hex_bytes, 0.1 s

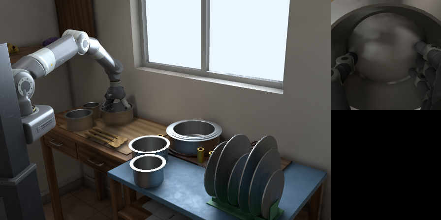R -303 677 1846, 0 100 0, -88 0 48, 116, tips 0 -68 178, 30 62 179, 0 71 179, -30 61 180. Base. Camera 721, -1 34 94, 100 4 0

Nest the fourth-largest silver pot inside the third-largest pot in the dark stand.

8008007EF800800800000800800800800800800800800800800800800800800800
